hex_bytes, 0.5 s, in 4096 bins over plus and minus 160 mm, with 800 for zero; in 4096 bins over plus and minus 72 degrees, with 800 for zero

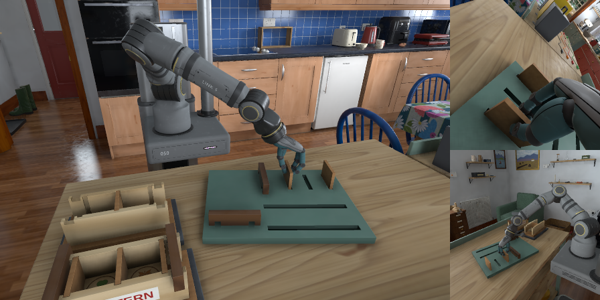R 175 388 649, 0 100 0, 100 0 0, 5, tips 13 29 104, 18 47 105, 3 47 106. Base. Camera 444, 0 45 89, 100 0 0

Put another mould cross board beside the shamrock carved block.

6E85A25188007FE7D5FFF8018587E08047C57EC8007E77E7800800800
